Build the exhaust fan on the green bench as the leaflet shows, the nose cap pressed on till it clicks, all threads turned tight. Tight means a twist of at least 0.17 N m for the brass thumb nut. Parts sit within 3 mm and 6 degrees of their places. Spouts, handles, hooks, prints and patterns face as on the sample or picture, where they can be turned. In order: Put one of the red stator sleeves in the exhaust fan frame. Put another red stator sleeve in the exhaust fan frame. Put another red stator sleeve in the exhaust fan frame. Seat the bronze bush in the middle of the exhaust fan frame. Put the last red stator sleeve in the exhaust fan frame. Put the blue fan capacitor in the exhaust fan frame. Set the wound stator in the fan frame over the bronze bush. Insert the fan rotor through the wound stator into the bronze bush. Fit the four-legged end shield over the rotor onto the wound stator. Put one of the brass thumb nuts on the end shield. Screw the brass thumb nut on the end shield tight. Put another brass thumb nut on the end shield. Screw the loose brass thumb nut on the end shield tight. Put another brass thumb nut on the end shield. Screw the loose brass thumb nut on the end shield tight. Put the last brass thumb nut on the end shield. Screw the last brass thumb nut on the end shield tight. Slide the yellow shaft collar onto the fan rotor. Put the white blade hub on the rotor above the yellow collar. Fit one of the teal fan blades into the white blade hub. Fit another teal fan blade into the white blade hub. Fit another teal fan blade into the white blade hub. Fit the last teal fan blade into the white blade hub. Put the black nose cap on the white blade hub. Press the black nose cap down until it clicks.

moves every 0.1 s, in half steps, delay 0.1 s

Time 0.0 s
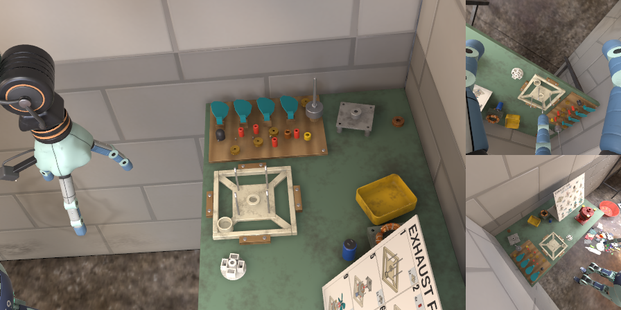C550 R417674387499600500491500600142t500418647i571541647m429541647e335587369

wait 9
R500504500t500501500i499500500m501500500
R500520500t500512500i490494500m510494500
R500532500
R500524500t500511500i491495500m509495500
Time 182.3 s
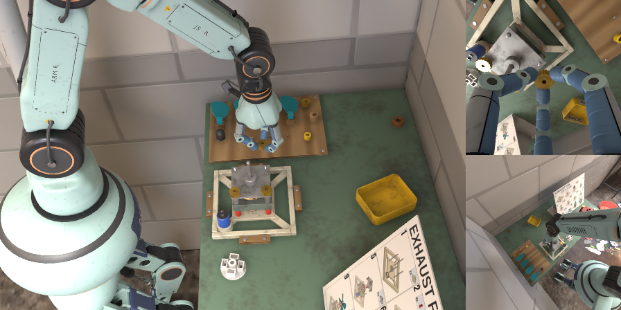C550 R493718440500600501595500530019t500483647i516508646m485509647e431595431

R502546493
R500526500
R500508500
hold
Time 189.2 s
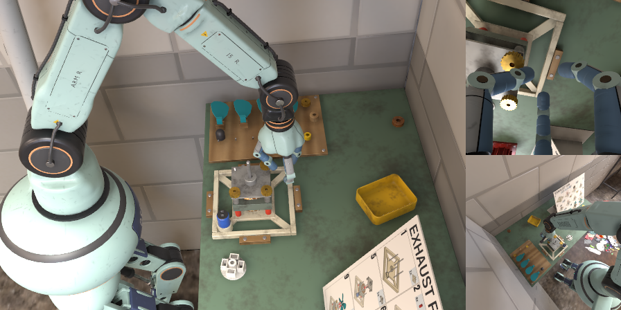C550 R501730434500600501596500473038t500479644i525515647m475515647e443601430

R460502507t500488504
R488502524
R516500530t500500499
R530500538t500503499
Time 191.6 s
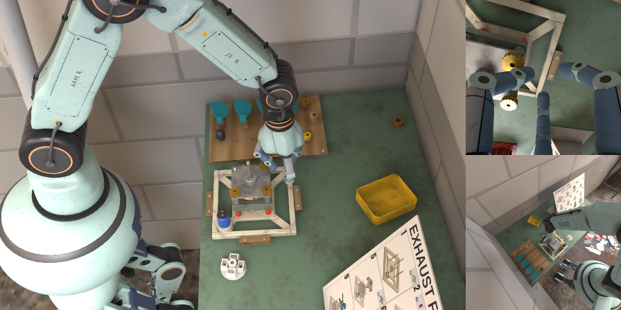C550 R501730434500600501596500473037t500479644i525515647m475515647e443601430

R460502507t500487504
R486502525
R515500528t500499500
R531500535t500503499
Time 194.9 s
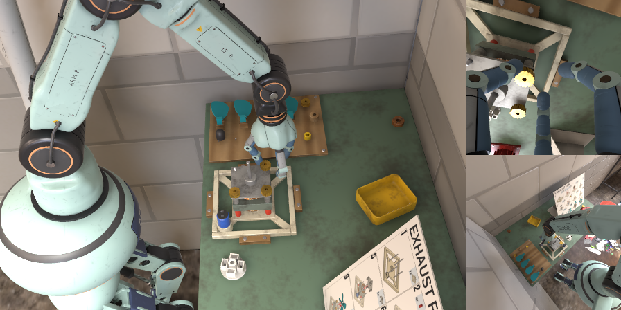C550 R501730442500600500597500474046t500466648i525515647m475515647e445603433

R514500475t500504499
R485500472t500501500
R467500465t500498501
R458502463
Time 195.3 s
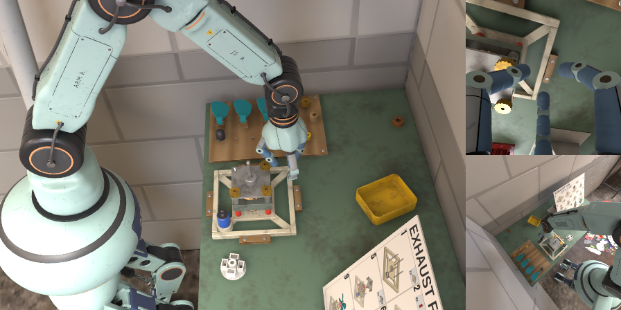C550 R504730437501600501596500473038t500478645i525515647m475515647e444602431

R454502481t500490503
R460502507t500488503
R488500524
R515500528t500499500
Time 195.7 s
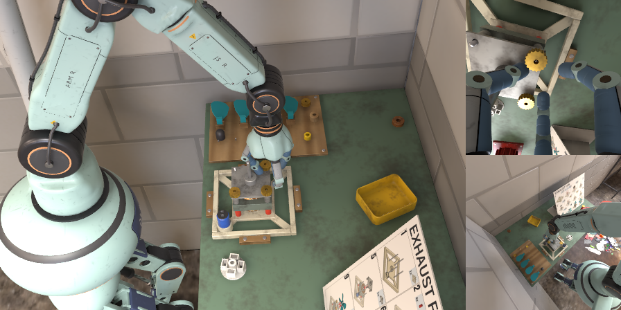C550 R495730435500600500596500474044t500469647i525515647m475515647e440600430

R529500536t500502500
R537500539t500505499
R544500519t500510498
R542500492t500510498
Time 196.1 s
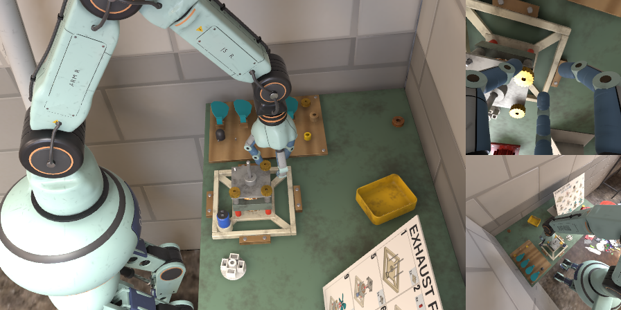C550 R502730442500600500597500474046t500466647i525515647m475515647e445603433

R514500475t500504499
R484500470t500499500
R467500465
R458502463
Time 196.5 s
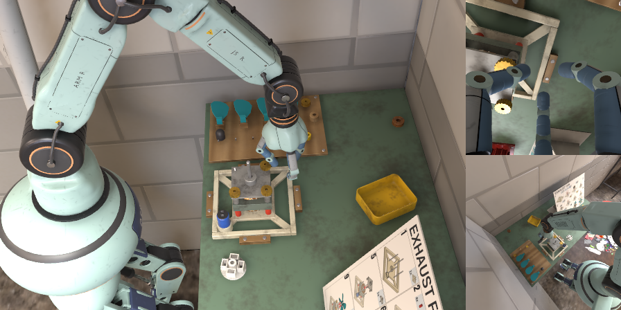C550 R504730437501600500596500474039t500477644i525515647m475515647e444602431

R454502481t500490503
R460500507t500488504
R486500525
R515500528t500500501
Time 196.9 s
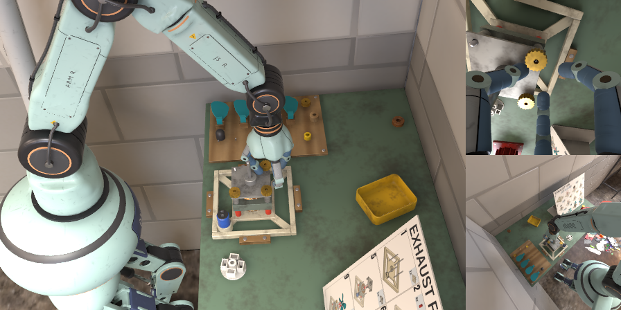C550 R495730435500600500596500474044t500468647i525515647m475515647e440600431

R531502535t500503499
R537500539
R544500519t500509498
R542500492t500510498
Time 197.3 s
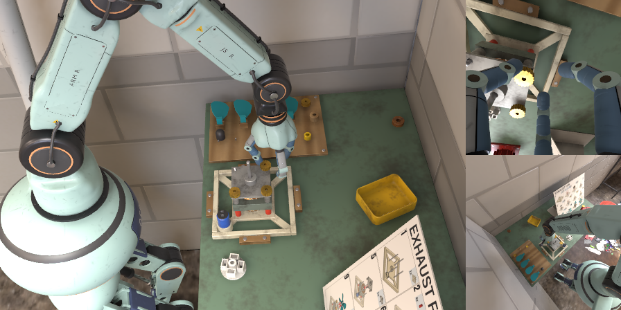C550 R502730442500600500597500474046t500466647i525515647m475515647e445603433

R514502475t500503499
R484500470
R467498465t500498500
R458500463t500495502
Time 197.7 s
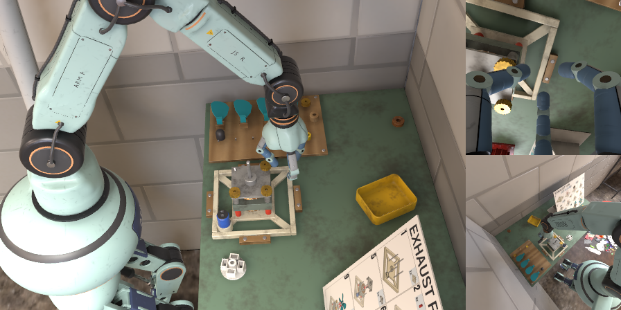C550 R504730437500600500596500473039t500477644i525515647m475515647e444602431

R454504481t500491503
R460502507t500488504
R488500524t500496501
R515500528t500501500
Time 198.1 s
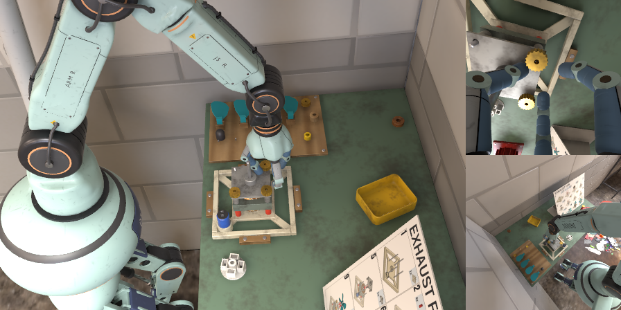C550 R495730435500600500596500474044t500469647i525515647m475515647e440600431

R531500535
R539500539
R545500521t500509498
R543500494t500510498
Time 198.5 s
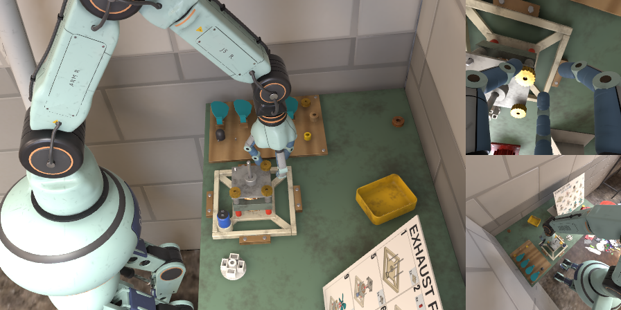C550 R502730442500600500597500474046t500466648i525515647m475515647e445603433

R514500475
R486500469t500500499
R467498465t500498500
R458502463t500494501
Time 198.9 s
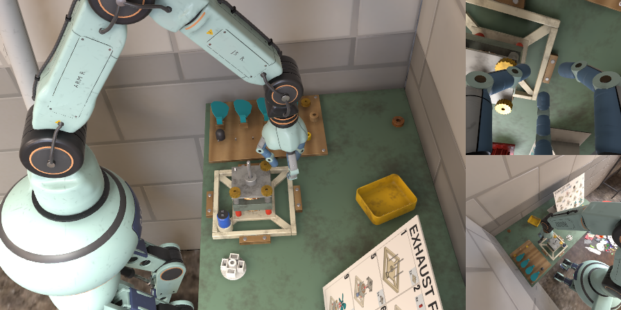C550 R504730437501600501596500473038t500478644i525515647m475515647e444602431

R453504479t500490504
R459502505t500488504
R488500524
R516500530t500499500
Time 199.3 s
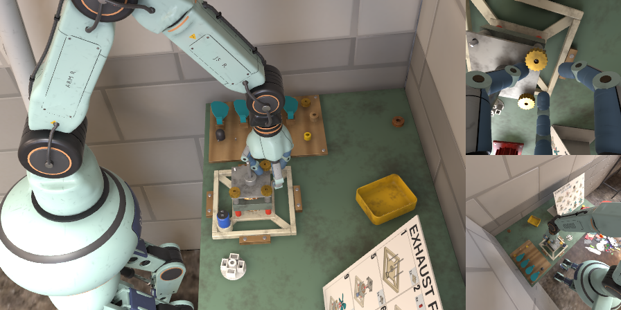C550 R495730435500600500596500474044t500469647i525515647m475515647e440600431

R531500535t500502499
R530500540t500505499
R502500532t500510498
R470500512t500510498
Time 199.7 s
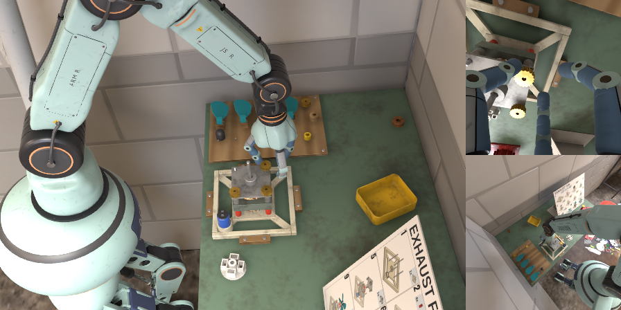C550 R500730442500600500596500474045t500467647i525515647m475515647e443602433

R459500488t500502499
R468502474500494500500t500499500
R486502480500468500500
R495502493498438501500
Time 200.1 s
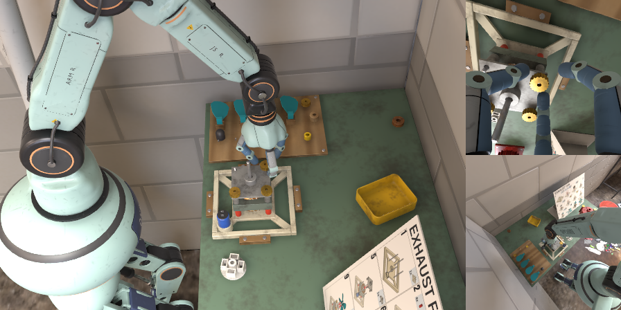C550 R493730440500600500598500479042t500471646i525515647m475515647e439599432

R500500500498424501500
R501500502500426500500
R500500500500456500500
R500500500500484500500
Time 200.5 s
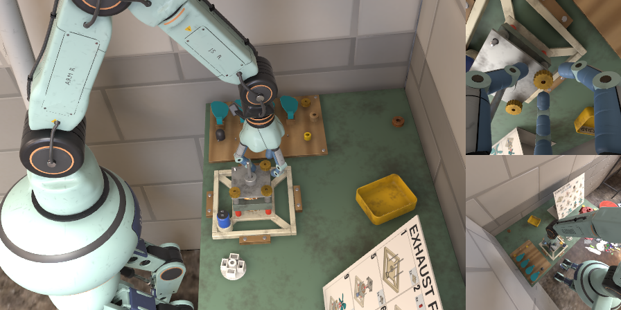C550 R493731440500600500596500530043t500471646i525515647m475515647e439599432

R500500500
hold
Rt500504500i496497500m504497500
hold
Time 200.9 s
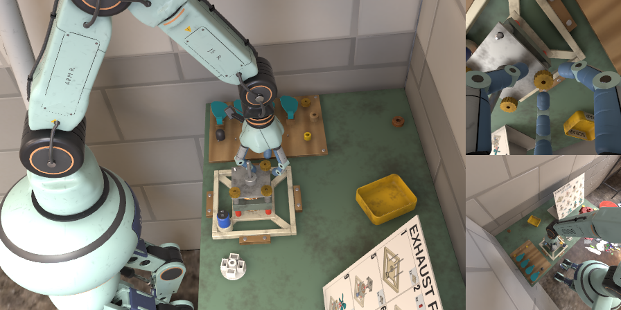C550 R493731440500600500595500532042t500471646i525514647m475514647e439599432

Rt500504500m504497500
Rt500504500i496498500m505498500
Rt500504500i496498500m505498500
Rt500504500i496498500m505498500
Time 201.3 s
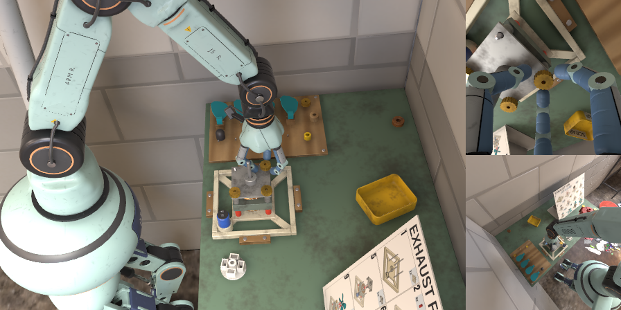C550 R493731440500600500595500532030t500477646i520511647m481511647e439599432

Rt500504500i496498500m505497500
Rt500504500i496498500m504497500
Rt500504500i496498500m505497500
Rt500504501i499500500m500500499
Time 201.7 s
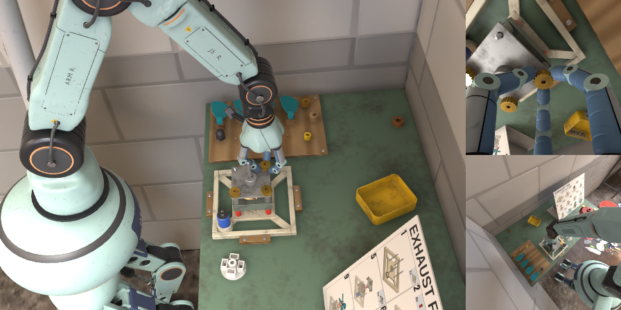C550 R493730440500600500595500532022t500481646i517510647m484509647e439599432

Rt500500499i498499499m502498499
Rt500507497i489494495m511493494
Rt500513492i480488488m521488488
Rt500518490i475486484m526485483
R500500500500504500500
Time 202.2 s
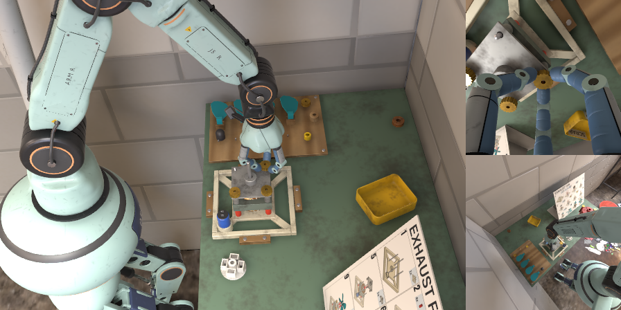C550 R493731440500600500595500532018t500483645i515509646m486509647e439599432

R500498500500524500500t500517491i477486485
R500498500500544500500i478486485m523485484
R498498501500554500500i477487485
R498498501500556500500
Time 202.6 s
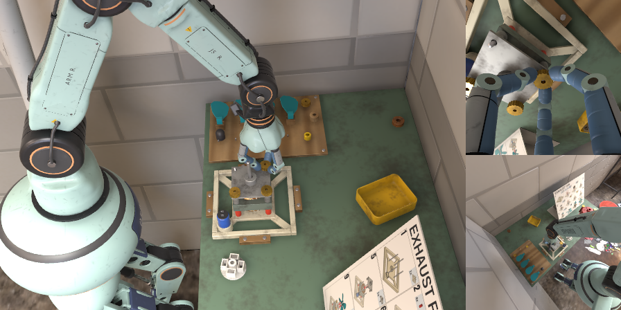C550 R493731439500600500600500505018t500483645i516507646m488510646e439599432

R498498501501558502500
R498498501501556502500i475489485m520482485
R498498501500556500500
R499498503502558499500
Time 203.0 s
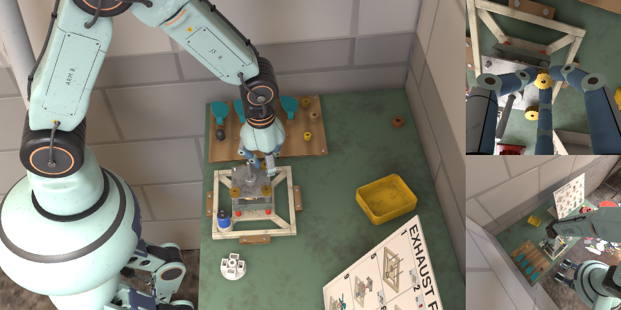C550 R493731439500600500593500464018t500483645i516507646m488511646e439599432

R499498503502558499500
R501498502500556500500i475490485m519480485
R501498502500556500500
R501498502500554500500i474491485
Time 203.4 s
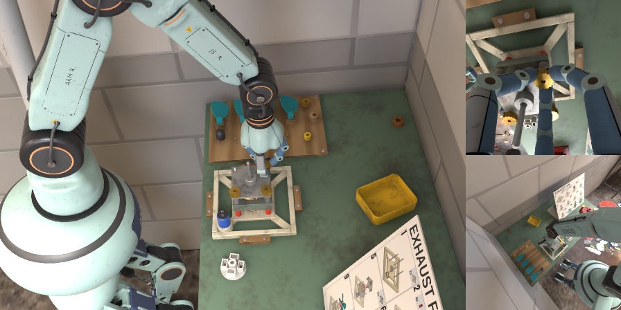C550 R493731439500600500570500429018t500483645i516507646m488511646e439599432

R501498502500534500500
R501498502500512500500i473492484m518479485
hold
hold
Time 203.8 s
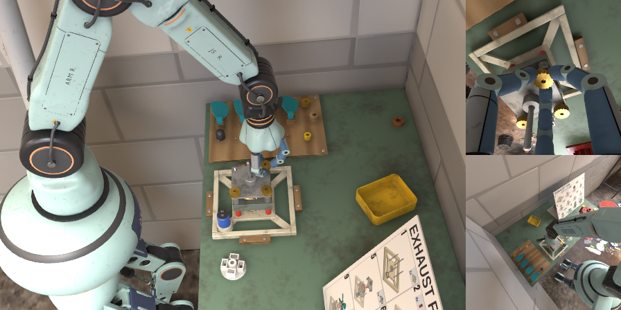C550 R493731439500600500559500419018t500483645i516507646m488511646e439599432

Rt500509496i486496493m510490493
R501496502t500501500i500499500m501500500
R501498502t500498500i502501500m498501500
R501500502500494500500t500496500i502502500m497501500
R500500500500466500500
R500500500500434500500
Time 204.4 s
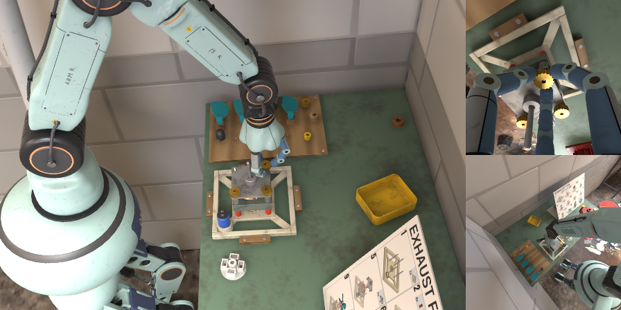C550 R493730440500600500563500422024t500480646i519508647m485513647e439599432

R500500500500418500500t500501500
R500500500500416500500t500501500i501501500m497501500
R500500500500418500500t500500501i501502500m497500500
R500500500500416500500t500499500
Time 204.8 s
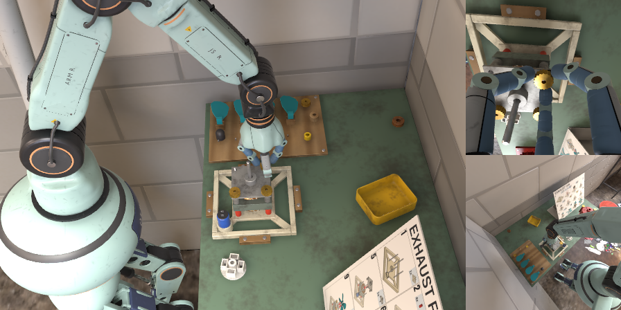C550 R493730440500600500596500471026t500480646i519509647m484513646e439599432

R500500500500416500500m498499500
R500500500497420499500t500499500i500501500m498499500
R500500500497450499500
Rm499499500
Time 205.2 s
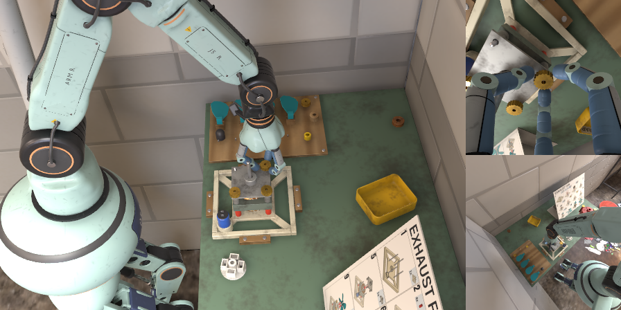C550 R493730440500600500596500530028t500479646i520511647m481512646e439599432

Rt500499500
hold
Rt500504500i495498500m504497500
hold
hold
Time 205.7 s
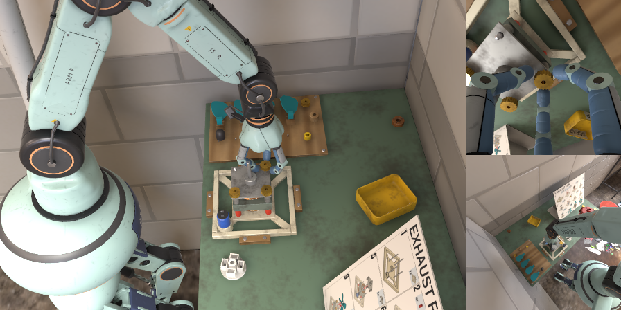C550 R493730440500600500595500532026t500480646i518510647m482510647e439599432

Rt500504500i495497500m505498500
Rt500503499i495497498m505497498
Rt500510495i486492492m514492492
Rt500517491i478487485m522487486
Rt500518490i476487484m523487484
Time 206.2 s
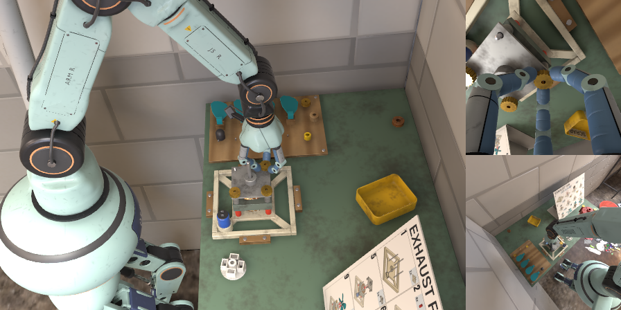C550 R493731440500600500595500532018t500483646i515508646m485508646e439599432

R500500500500504500500
R500498500500522500500t500512494i483492490m517491490
R500498500502544499500t500511495i484492491m516491491
R500498500502556499500i483493491m515490491
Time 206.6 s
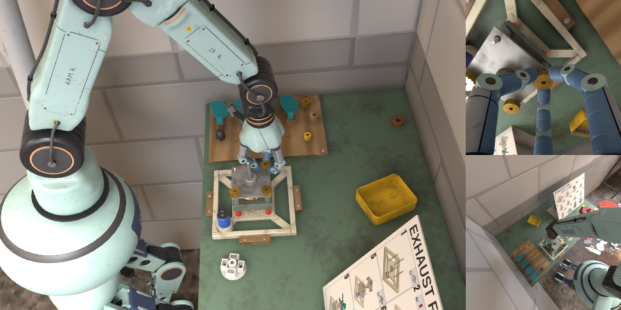C550 R493731440500600500599500516018t500483646i516506646m486510646e439599432

R500498500501556502500t500512494i480494490m515487490
R500500500501556502500t500514493i477495488m516484488
R500500500500556500500t500516492i474495486m518481486
R500498500500556500500t500517491i472495485m517479486
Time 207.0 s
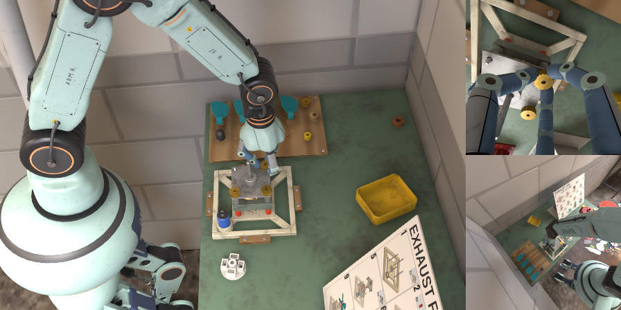C550 R493731440500600500597500474018t500483646i517504646m489513645e439600432

R500498500500556500500i472496485m515478486
R500498500500542500500i471497484m514477486
R500498500502528499500
R500498500502520499500i471497484m513475486
